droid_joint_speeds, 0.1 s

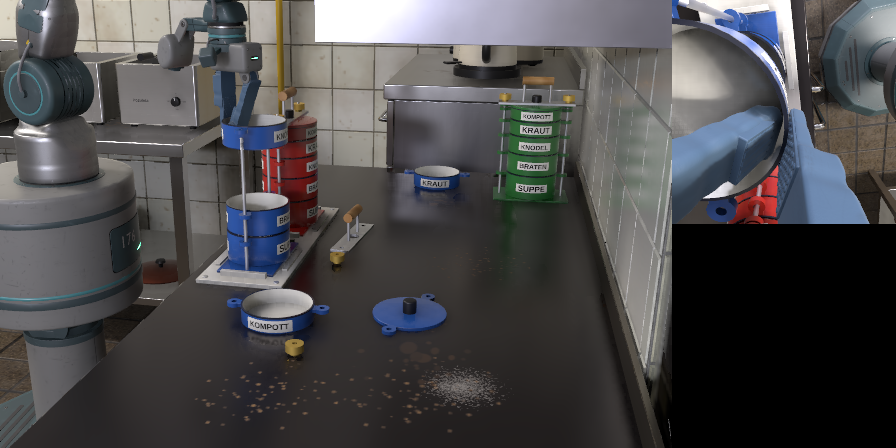R joints 18 6 121 0 53 -78, 420 -124 235, 0 0 -100, -87 49 0, 4. Torso joints 19. Base. Camera 770 -1426 505, -12 94 -32, 99 13 0

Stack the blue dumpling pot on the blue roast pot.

[0.00, 0.04, 0.05, 0.00, -0.09, 0.00, 1.00, 0.000, 0.000, 0.000, 0.00]
